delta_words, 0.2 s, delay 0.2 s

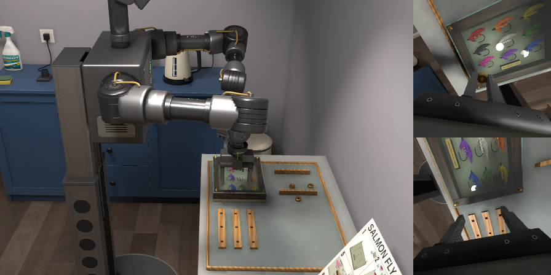R 114 924 1360, 0 100 0, 100 0 -1, 80. L 101 927 1582, 1 100 0, -55 0 -83, 21. Base. Camera 1850, 1 48 88, 100 -1 0

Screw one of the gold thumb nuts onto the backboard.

R up 1 L left 50 away 29 cw 1 tipleft 1 close 20 B500500500
